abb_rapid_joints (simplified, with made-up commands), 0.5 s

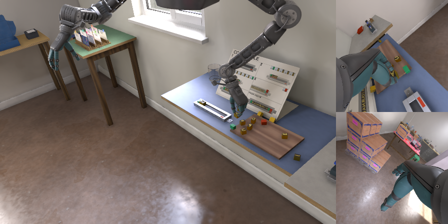R joints 37 46 -37 108 36 -78 39, 583 -254 430, 0 0 -100, 100 0 0, 96, tips 15 -12 123, 21 106 124, 4 106 125, -13 107 122. L joints -42 48 -37 110 -22 -74 142, 80 351 70, -4 -8 -100, -28 -96 8, 10, tips 15 -29 124, 15 -63 125, 7 -44 63, -10 -42 56. Torso joints 666. Base. Camera 1063 957 891, -54 -63 -56, -68 72 -14
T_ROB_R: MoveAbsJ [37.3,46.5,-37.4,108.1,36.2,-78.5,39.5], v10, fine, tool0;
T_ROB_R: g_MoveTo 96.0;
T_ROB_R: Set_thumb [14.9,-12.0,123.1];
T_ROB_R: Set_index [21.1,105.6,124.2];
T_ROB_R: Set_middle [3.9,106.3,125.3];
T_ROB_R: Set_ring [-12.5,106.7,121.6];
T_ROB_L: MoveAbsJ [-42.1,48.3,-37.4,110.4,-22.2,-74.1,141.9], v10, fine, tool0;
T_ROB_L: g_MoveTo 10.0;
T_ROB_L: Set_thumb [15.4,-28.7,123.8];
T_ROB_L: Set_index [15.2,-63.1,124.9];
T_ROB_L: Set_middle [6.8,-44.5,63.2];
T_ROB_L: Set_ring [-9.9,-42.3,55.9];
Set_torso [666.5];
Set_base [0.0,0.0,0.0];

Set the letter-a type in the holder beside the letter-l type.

T_ROB_R: MoveAbsJ [37.3,46.4,-37.4,108.1,36.2,-78.4,39.5], v10, fine, tool0;
T_ROB_L: MoveAbsJ [-35.8,46.8,-55.9,110.2,-41.7,-66.1,119.4], v300, fine, tool0;
T_ROB_L: g_MoveTo 0.0;
T_ROB_L: Set_thumb [16.5,-42.1,120.2];
T_ROB_L: Set_index [17.2,-50.5,120.8];
T_ROB_L: Set_middle [6.8,-44.6,63.2];
